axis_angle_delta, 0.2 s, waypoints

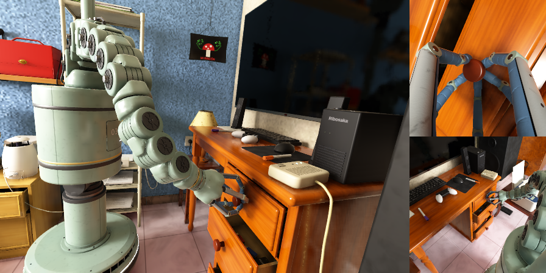R 633 -186 61, 71 49 -51, 67 -23 71, 20, tips 0 -26 191, 12 -4 190, 7 10 186, -7 9 188, -14 -4 190. Camera 509 -774 383, -1 98 -20, 100 3 8

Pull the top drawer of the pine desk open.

position: -4.0 -1.1 0.0; rotation: -0.13 0.99 0.08 1.6; gripper: 5.2; thumb: 0.0 4.6 -2.4; index: -5.1 1.7 -3.6; middle: -2.9 -3.9 -2.8; ring: 3.0 -4.2 -3.3; little: 5.2 1.7 -3.6
